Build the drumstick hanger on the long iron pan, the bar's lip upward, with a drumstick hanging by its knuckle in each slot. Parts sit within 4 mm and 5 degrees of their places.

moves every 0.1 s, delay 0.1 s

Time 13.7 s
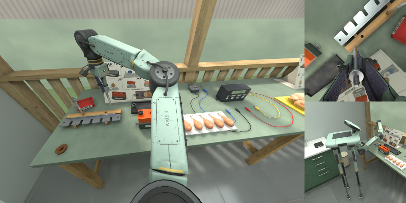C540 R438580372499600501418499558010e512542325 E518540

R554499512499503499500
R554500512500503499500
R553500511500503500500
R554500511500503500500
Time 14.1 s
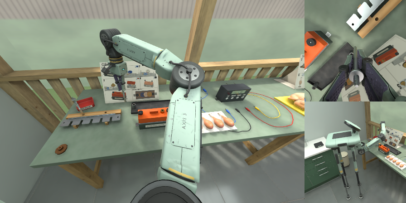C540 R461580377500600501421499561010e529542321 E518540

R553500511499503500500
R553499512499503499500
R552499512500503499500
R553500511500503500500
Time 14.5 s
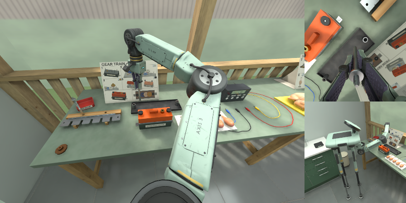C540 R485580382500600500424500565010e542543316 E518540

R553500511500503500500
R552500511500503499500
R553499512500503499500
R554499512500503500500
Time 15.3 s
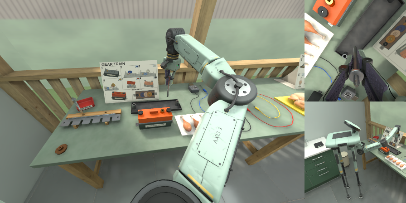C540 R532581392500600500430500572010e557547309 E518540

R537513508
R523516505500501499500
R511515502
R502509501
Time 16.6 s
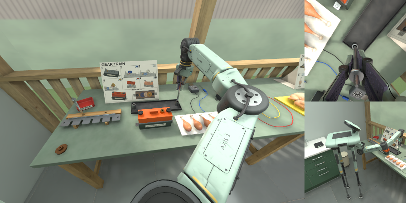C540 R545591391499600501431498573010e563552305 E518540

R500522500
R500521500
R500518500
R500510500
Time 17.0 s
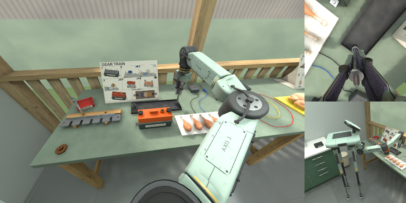C540 R545600391499600501431499573010e566556304 E518540

hold
hold
R500501500500500500520
hold
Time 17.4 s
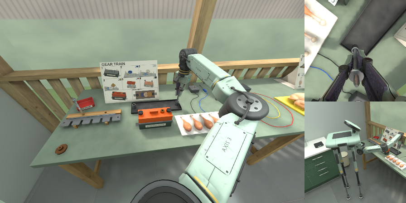C540 R545602391499600501431498573010e567558304 E518540

hold
hold
hold
hold
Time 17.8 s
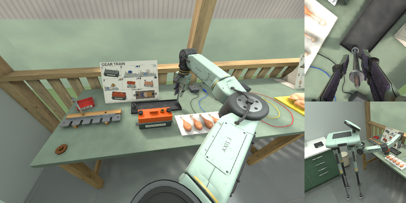C540 R545602391499600501431498573030e567558304 E518540

R500493500
R500481500
R499466500
R499455500
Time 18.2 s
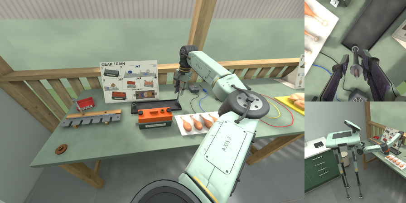C540 R545594391499600501431498573030e565554305 E518540

R495451499
R488457498500501500500
R476467496500502500500
R464481493499502500500
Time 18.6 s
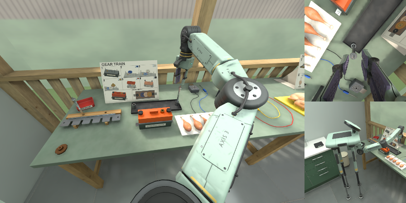C540 R539576390498600502433498574030e558545306 E518540

R455492492499502499509e489489502
R449499491500503500500
R445501490500503500500
R445503490500503500500
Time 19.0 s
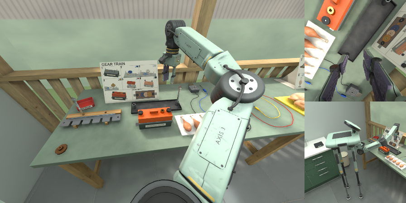C540 R521574387499600501435498576039e555542307 E518540

R446503490499503500500
R446502490499502501500
R446502491500502501500
R445503490500503501500
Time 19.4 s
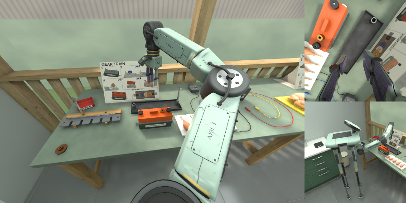C540 R494575382500600501438499579039e546540312 E518540

R446503490500503500500
R447503490500503500500
R445503490500503500500
R445502490500503501500
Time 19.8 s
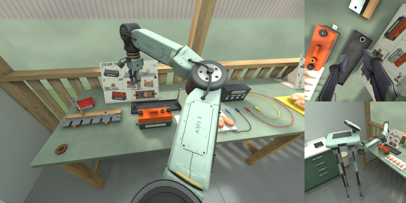C540 R473576378500600501442499581039e537539317 E518540

R446502490500502501500
R446502490500502500500
R446502491500503500500
R447503491500503500500
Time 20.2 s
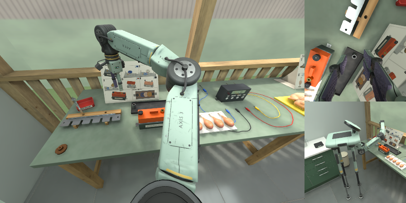C540 R449577374500600500445500584039e522539322 E518540

R445503490500503501500
R446503490500503501500
R446502490500503500500
R446502490501503500500
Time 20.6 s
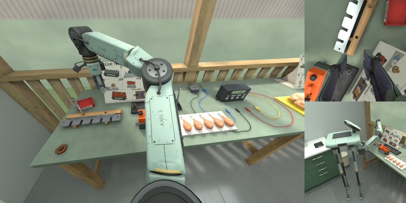C540 R422578370500600500450501586039e497540324 E518540

R445503490501502500500
R445503490500502500500
R447503491500503501500
R453503492501503501500
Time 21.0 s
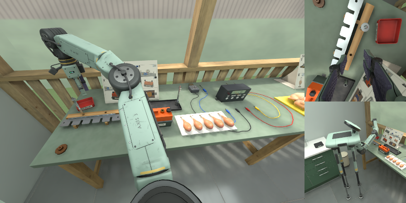C540 R399579365500600499453501588039e472544320 E518540

R462502493
R474501496501501500500
R485501499
R493500500
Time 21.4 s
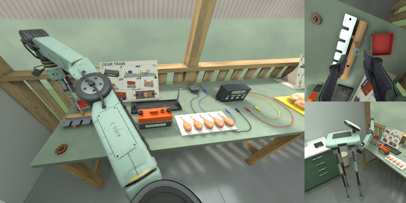C540 R387580363500600499455501589039e457547314 E518540

hold
hold
hold
R500510500
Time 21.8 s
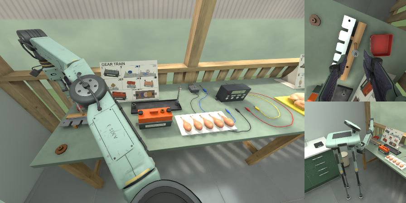C540 R386580363500600500455500589039e454547312 E518540

R500520501
R500529502
R500535500
R500534500
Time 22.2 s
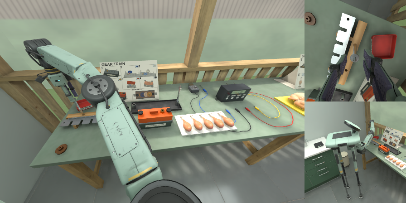C540 R386592363501600500455500589039e461551318 E518540

R500530500
R500524500
R500516500
R500507500
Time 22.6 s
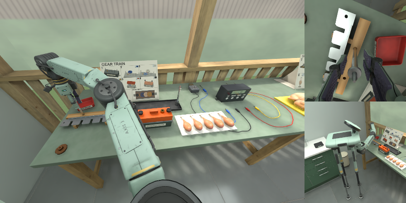C540 R386602363500600500455500589039e464555321 E518540

hold
R500500500
R500500500500500500461
hold
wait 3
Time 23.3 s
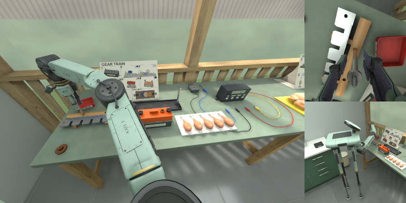C540 R386603363500600500455500589035e464555321 E518540

hold
hold
hold
hold
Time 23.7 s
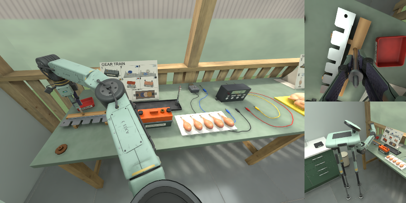C540 R386603363500600500455500589010e464555321 E518540

hold
hold
hold
R500494500
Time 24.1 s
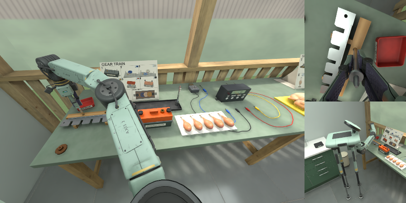C540 R386603363500600500455500589010e464555321 E518540

R500483500
R501470500
R503459500
R509458502500501500500
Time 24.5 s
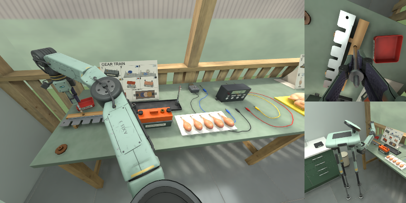C540 R386591364500600500455500589010e462551318 E518540

R518467504
R529479507500502500500e529483507
R540490510500503500500e544485514
R548496512500503500500e552489515
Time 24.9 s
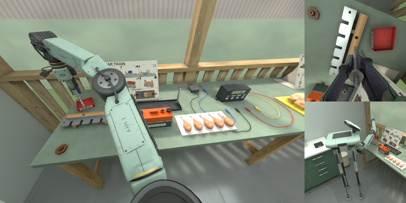C540 R398581366500600501458499591010e473544320 E518540

R551499512499503500500e552492512
R551499511499503500500
R551499512499503500500
R550500512499503500500
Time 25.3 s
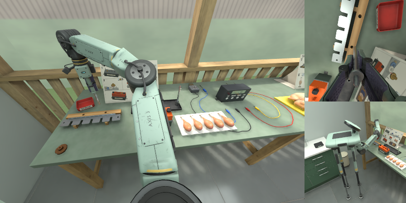C540 R418581371500600501461499592009e490541324 E518540

R550500512499503499500
R551499512500503499500
R551499512500503500500
R551500512500503500500
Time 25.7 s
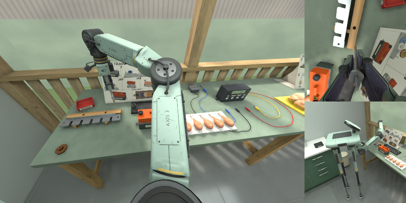C540 R440581376500600500465499594009e509539324 E518540

R551501512499503500500e536509498
R545505511499503499500e531513499
R537512509500502499500
R526515506500501499500
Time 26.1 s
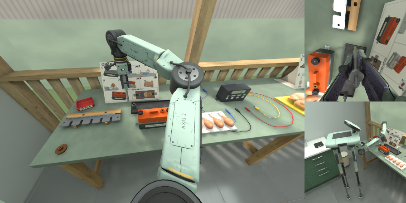C540 R463583381500600500470500595009e528543322 E518540

R514515503500501500500
R506512502
hold
hold
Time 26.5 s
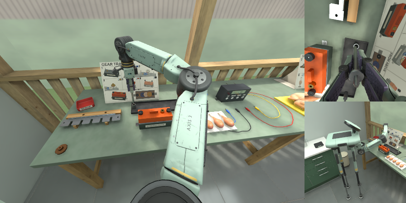C540 R467588382500600500471500596009e532545322 E518540

hold
hold
R499506501
R499512502
R499515502
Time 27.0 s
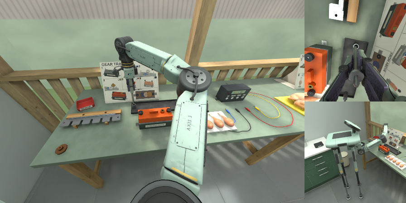C540 R467589383500600500471500596009e532546322 E518540

R500515501501500500500
R500517500
R500519500
R500517500
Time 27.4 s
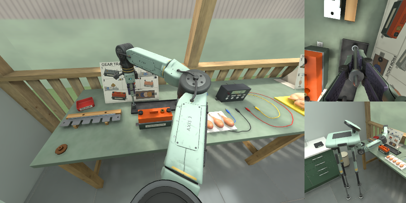C540 R466597383500600501471499596009e534550323 E518540

R500512500
R500506499
hold
hold
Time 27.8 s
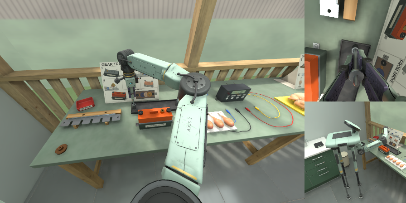C540 R466602383500600501471499596009e534551324 E518540

hold
R500501500499500500520
hold
hold
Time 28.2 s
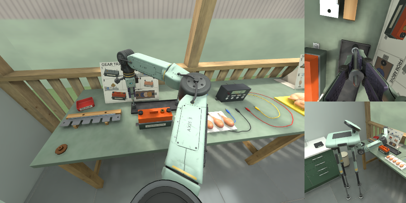C540 R466602383500600501471499596011e534551324 E518540

hold
hold
hold
R500493500
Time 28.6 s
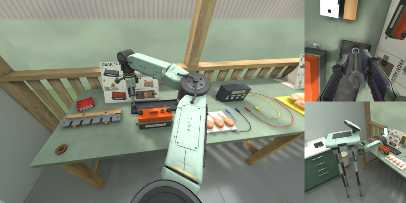C540 R466602383500600500471500596030e534551324 E518540

R500482500
R500468500
R500455500
R496451498
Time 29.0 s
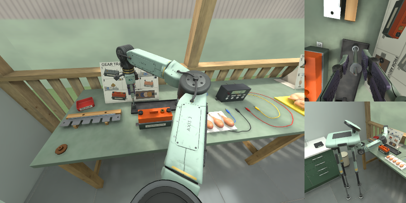C540 R466594383500600500471499596030e533548323 E518540

R489455496
R479467492500501500500
R468480487500502500500
R458491483500503500500
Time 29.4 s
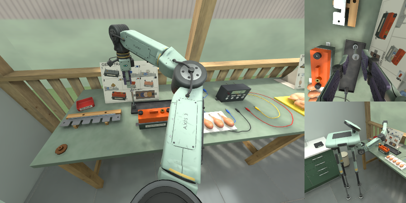C540 R462576381499600500471499596030e525540322 E518540

R453499482500503499500
R449502480500503500491
R449503480500503500500
R449504480500503500500
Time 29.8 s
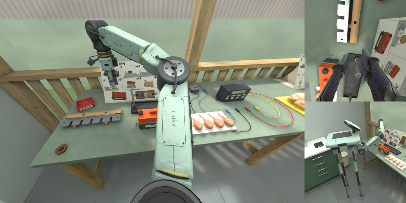C540 R441574373500600500476500597028e512538323 E518540

R449503480500503500500
R451507480500503500500
R451513480500503501500
R458523484500503501500
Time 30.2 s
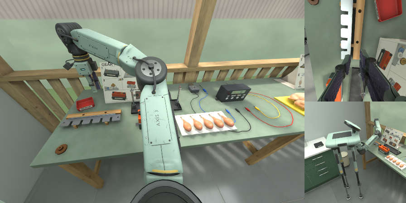C540 R416576363501600500481500598021e492540324 E518540

R467534487
R479541492500502500500
R489542496
R495537498
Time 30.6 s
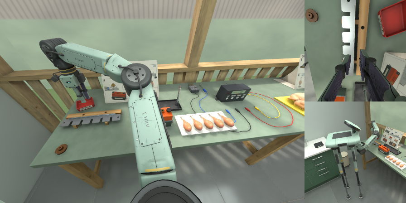C540 R404589359501600500484500599021e486545325 E518540

R499526500
R500515500
R501506500
hold
